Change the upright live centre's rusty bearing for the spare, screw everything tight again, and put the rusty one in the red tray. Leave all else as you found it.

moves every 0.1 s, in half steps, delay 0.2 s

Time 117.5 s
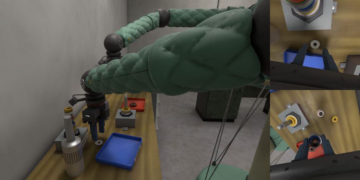C520 R478564432500600500405500531033e546474534 L464595378499600499531501595042e547498291

R552494436
R538504456
R523510476
R512508490
hold
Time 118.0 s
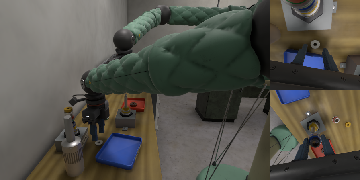C520 R489563417500600500405500531033e545473527 L464595378499600500531501595042e547498291

R504496501
hold
hold
R504500501
R504506503
R502518502
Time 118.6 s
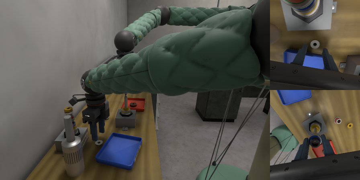C520 R489564417500600500405500531033e545474526 L464595378499600499531501595042e547498291

R502530502
R504544501
R504550501
R502546500
R504538501
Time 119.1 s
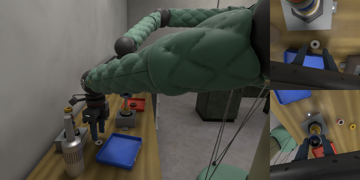C520 R489574417500600500405500531033e544479525 L464595378499600499531501595042e547498291

R504528501
R504522501
R504522501
R504530501
R504532501
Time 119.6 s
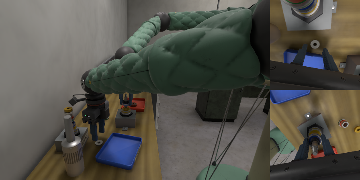C520 R489581417500600500405500531033e544484524 L464595378499600499531501595042e547498291

R504528501
R504524501
hold
hold
hold
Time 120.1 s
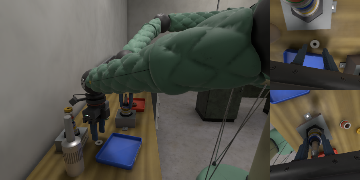C520 R489584417500600500405500531033e544486523 L465595378499600499531501595042e547498291

R504508501
R504500501500500500514
R504498501
hold
hold
